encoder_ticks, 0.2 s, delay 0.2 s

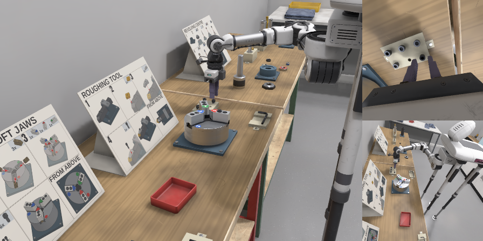R joints 77 94 -94 110 -87 84 37, 679 -177 64, 1 0 -100, -7 -100 0, 27. Torso joints 634. Base. Camera 165 1300 688, 37 -82 -43, -91 -41 -1
2919,3122,976,3295,1054,3007,2466,27,634,0,0,2048

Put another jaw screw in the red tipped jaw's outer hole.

2916,3107,954,3294,1033,2991,2469,24,634,0,0,2048
